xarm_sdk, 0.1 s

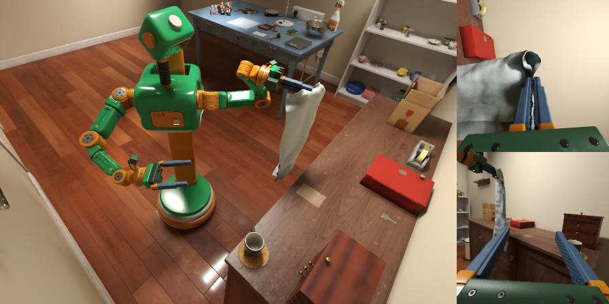R 423 105 939, 6 98 20, 100 -6 0, 80. L 244 509 1156, 46 88 -4, 5 2 100, 3. Camera 908 200 1554, -69 6 -72, 4 100 5
right.set_servo_cartesian([422.8, 104.8, 939.3, -1.0, -78.6, -92.4])
right.set_gripper_position(850)
left.set_servo_cartesian([244.1, 509.4, 1155.8, 92.3, -2.0, 152.2])
left.set_gripper_position(33)

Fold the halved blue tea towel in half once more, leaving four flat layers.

right.set_servo_cartesian([422.8, 104.7, 939.3, -1.0, -78.6, -92.4])
left.set_servo_cartesian([244.1, 509.3, 1155.9, 92.2, -1.9, 152.3])
left.set_gripper_position(5)
